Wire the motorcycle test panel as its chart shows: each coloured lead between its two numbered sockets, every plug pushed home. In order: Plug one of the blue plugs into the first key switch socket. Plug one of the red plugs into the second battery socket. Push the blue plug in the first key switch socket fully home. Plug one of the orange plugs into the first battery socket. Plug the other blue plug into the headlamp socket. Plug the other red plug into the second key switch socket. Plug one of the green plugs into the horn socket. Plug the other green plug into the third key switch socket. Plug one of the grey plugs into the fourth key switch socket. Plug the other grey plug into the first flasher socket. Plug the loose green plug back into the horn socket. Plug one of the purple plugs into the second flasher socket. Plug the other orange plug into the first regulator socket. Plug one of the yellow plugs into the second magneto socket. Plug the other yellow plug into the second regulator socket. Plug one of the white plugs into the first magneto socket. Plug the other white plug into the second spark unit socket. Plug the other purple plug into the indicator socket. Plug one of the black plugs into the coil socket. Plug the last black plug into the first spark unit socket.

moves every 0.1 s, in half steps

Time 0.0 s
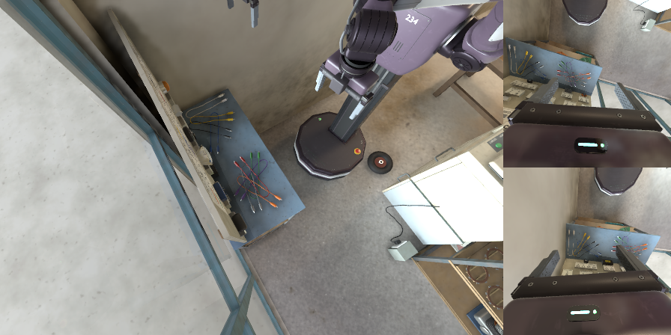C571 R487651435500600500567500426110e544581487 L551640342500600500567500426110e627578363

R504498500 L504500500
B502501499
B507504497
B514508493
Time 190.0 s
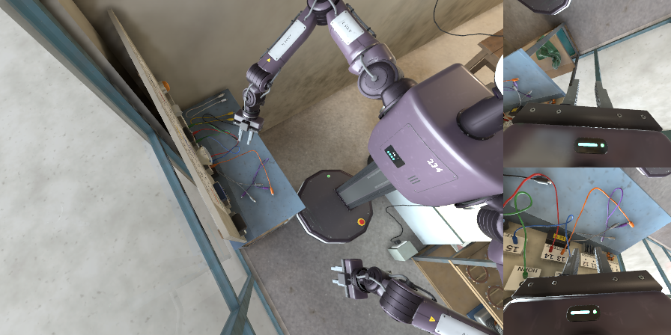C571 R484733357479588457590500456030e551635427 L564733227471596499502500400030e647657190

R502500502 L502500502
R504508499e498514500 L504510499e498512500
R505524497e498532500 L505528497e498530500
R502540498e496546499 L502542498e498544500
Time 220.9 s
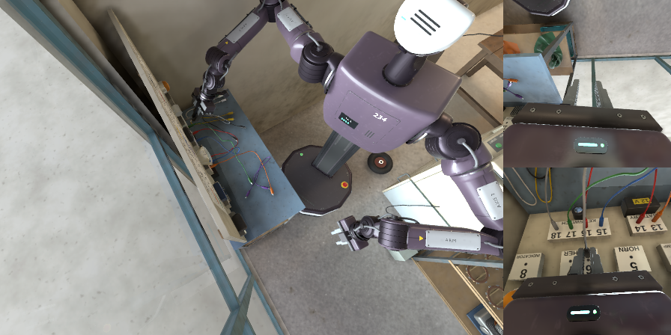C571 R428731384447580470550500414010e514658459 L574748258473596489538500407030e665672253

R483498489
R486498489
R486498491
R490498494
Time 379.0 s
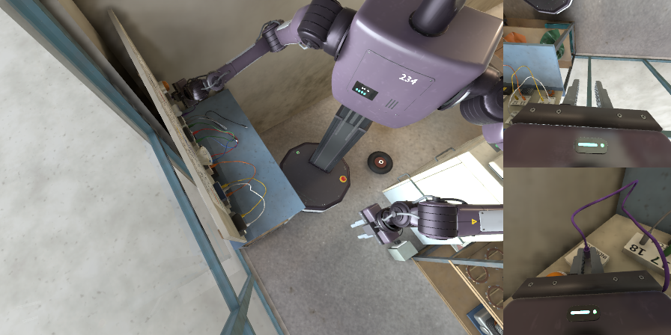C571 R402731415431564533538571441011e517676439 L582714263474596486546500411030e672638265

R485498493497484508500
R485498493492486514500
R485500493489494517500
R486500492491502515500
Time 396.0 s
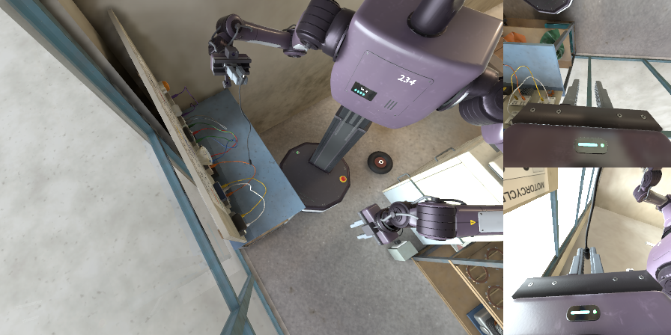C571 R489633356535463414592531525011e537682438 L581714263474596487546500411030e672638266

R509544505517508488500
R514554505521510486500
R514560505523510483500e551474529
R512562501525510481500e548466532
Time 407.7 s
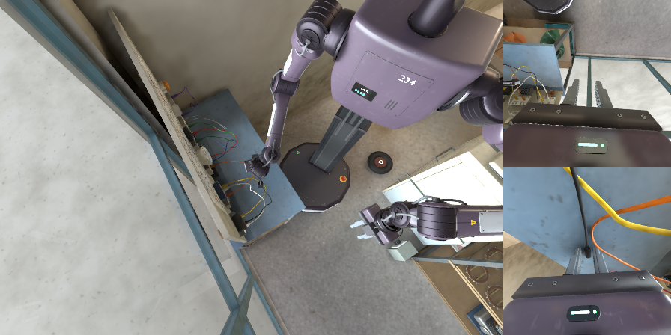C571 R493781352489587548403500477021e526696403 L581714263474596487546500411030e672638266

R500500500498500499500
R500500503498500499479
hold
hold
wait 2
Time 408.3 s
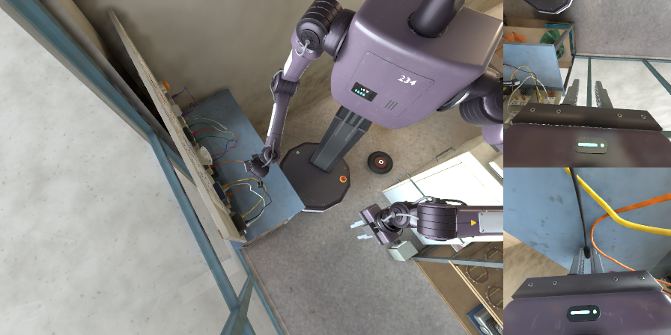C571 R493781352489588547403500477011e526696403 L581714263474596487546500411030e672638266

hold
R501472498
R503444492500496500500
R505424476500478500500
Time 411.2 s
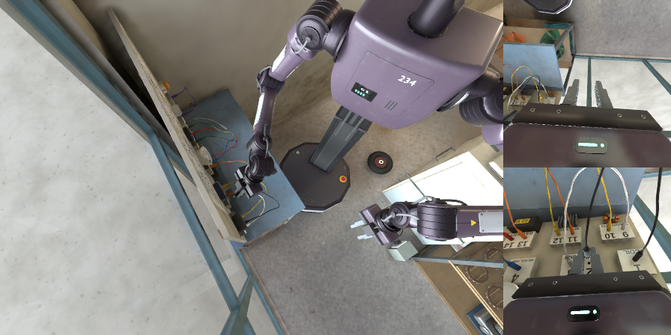C571 R478731299458587476549500413011e512691402 L581714262474596487546500411030e672638266

hold
R494498498
R488498493
R482498491500498500500
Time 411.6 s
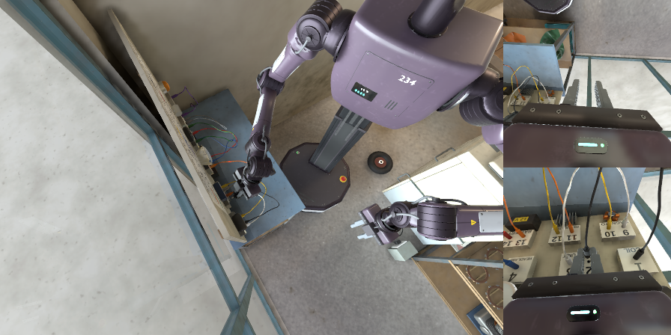C571 R476731298458587476549500413011e512691401 L581714263474596487546500411030e672638266

R480498490
R482498491
R485498493
R488500496
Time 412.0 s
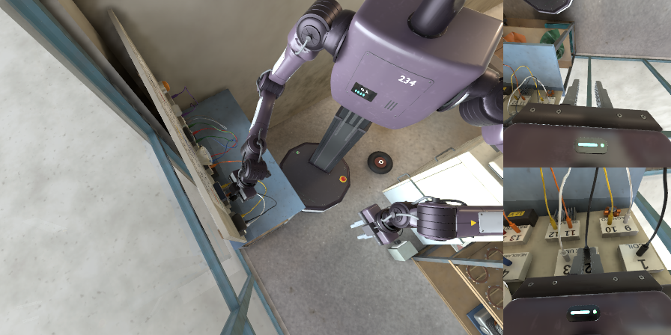C571 R472731296458588476550500413011e512692398 L581714263474596487546500411030e672638266

R488498496
R486498495
R483498492
R480498490
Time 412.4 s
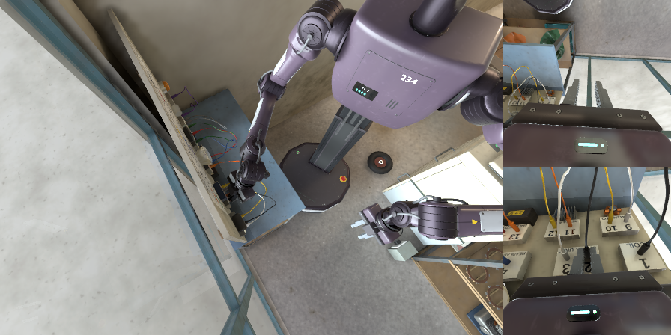C571 R472731295459588477550500413011e512692396 L582714263474596487546500411030e672638266

R479498491
R483498492
hold
hold
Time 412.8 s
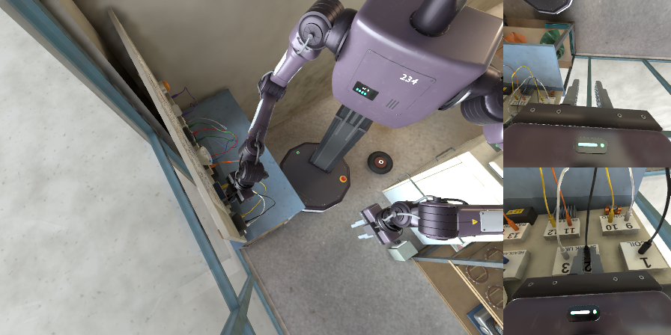C571 R471731295459588477550501413011e512692395 L582714263474596487546500411030e672638265

hold
R485496493501502496500
R485496493505500491500
R484496495500494497500
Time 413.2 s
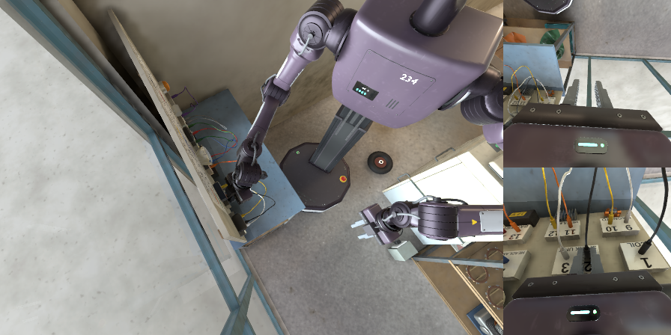C571 R471731295463591480550501413011e516694391 L582714263474596487546500411030e672638265

R484498495492488507500
R482498494489490514500
R482500494487496517500
R483500492488506516500
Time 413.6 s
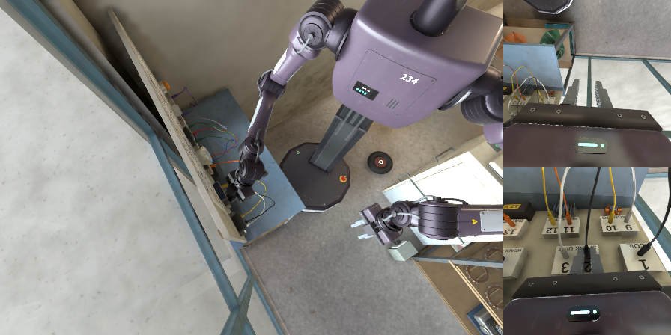C571 R471731295459587474555501416011e512692396 L582713263474596486546500411030e672638265

R485498491490514513500
R485498491495516504500
R485496491498516496500
R485494491502510491500
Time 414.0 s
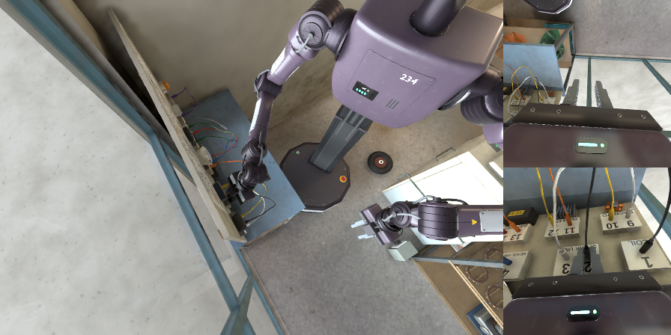C571 R471731295455586478546501411011e509690395 L582714263474596487546500411030e672638265

R483494492503504490500
R483494492502494491500
R484496495499488494500
R482498494494492505500
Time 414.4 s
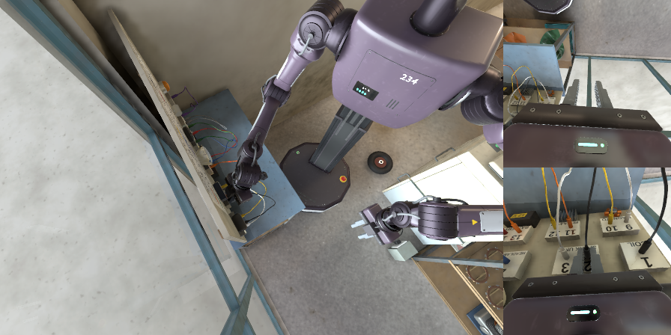C571 R471731295463591480549501413011e516694390 L582714263474596487546500411030e672638265

R482498494489498514500
hold
R485498493494500505500
hold
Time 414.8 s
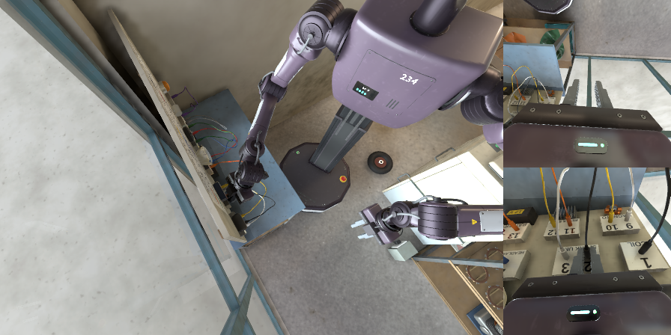C571 R471731295459588477550501413011e513692394 L582714263474596487546500411030e672638265

hold
R496498499
R502498504
R505498506
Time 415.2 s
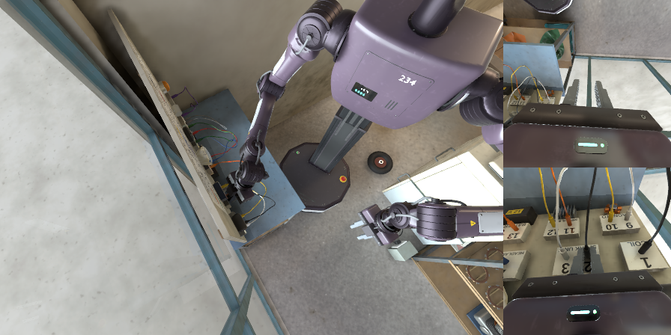C571 R471731295458588476549500413011e512692396 L581714262474596487546500411030e672638265

hold
hold
hold
hold
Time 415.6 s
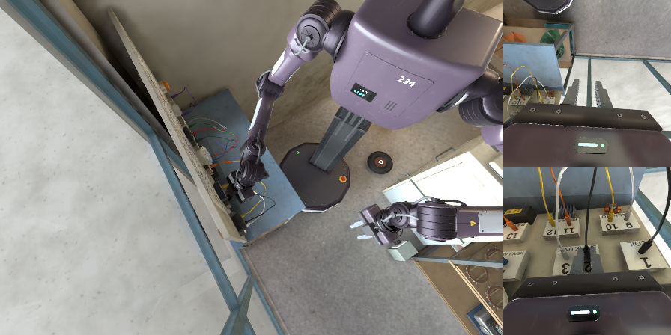C571 R471731295458587476550500413011e512692397 L581714262474596487546500411030e672638266

R505496504500500500513
hold
hold
hold
hold
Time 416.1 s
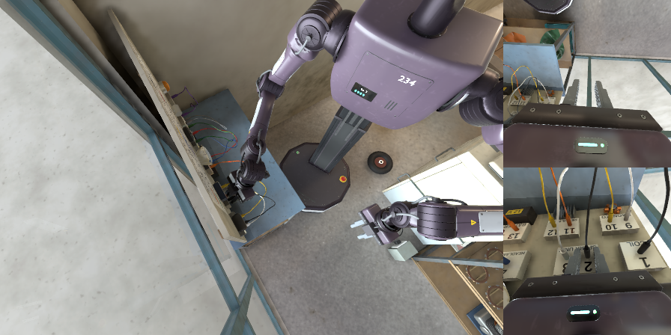C571 R471731295458587476550500413024e512692397 L582714263474596487546500411030e673638266

hold
R505492506
R519474515
R542462527500500500506
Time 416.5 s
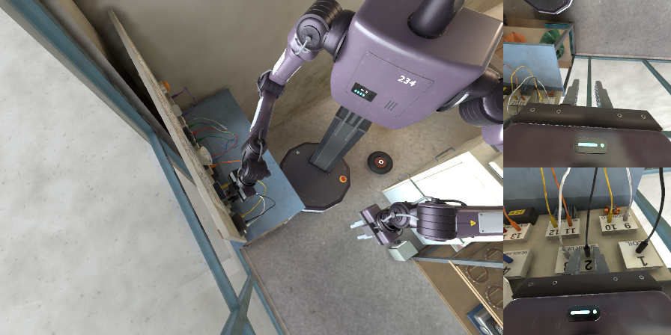C571 R473728296458587476550500413024e513692398 L581714262474596487546500411030e672638266

R568460542
R587468551
R596486556
R589498556e476480544
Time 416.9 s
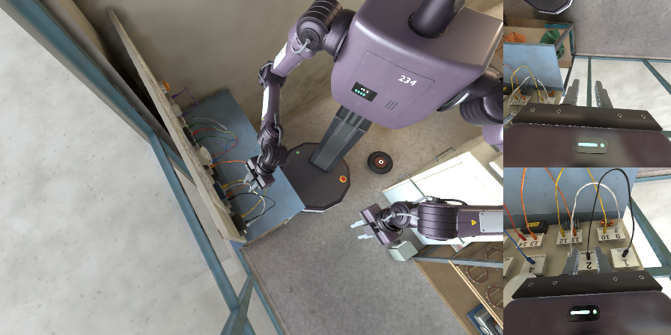C571 R491722306458587475550500413030e513690409 L582714263474596487546500411030e672638266

R575502547
R559502535
R542502525
R523500515
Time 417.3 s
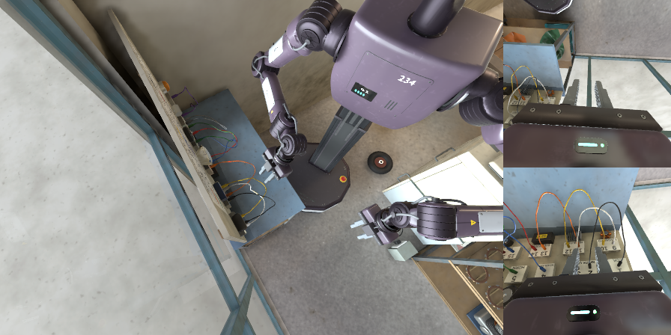C571 R504722314458587475550500413030e506686415 L581714263474596487546500411030e672638266

hold
hold
R500500503
hold
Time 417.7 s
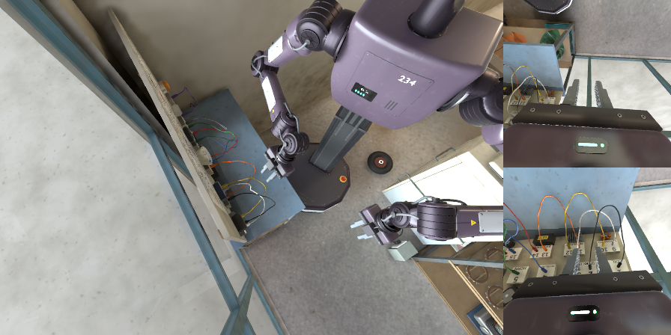C571 R505722315458587476550500413030e506685415 L581714263474596487546500411030e672638266

hold
hold
hold
hold
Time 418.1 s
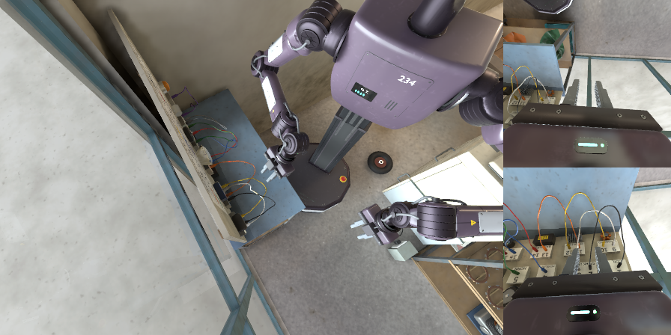C571 R505722315458587476550500413030e506685415 L581714263474596487546500411030e672638266

hold
hold
hold
hold
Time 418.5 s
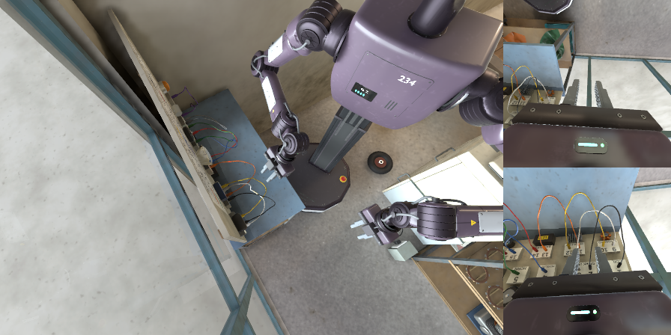C571 R505722315458587476550500413030e506685415 L581714263474596487546500411030e672638266

done
